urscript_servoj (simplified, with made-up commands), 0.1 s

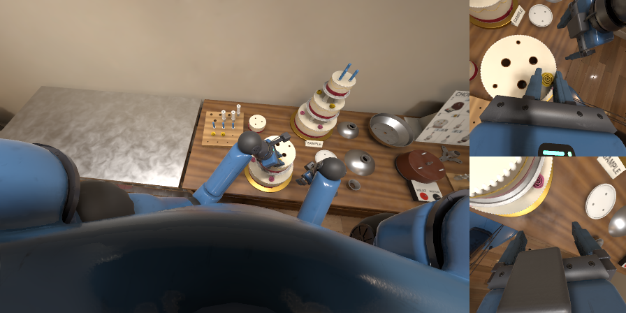R joints 17 -15 136 0 -105 -60, 356 -302 166, 24 -8 -97, 65 -73 22, 94. L joints -41 7 123 21 -96 154, 373 -150 259, 15 -61 -78, -97 -24 0, 25. Torso joints 710. Base. Camera 91 6 854, 42 5 -90, 11 -99 0
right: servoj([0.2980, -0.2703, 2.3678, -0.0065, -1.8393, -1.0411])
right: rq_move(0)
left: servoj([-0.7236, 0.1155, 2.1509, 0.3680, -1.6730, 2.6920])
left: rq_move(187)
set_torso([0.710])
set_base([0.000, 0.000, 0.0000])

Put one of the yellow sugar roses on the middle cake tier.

left: servoj([-0.7235, 0.0972, 2.1299, 0.3668, -1.6375, 2.6782])
left: rq_move(135)
set_base([0.000, 0.000, -0.0001])
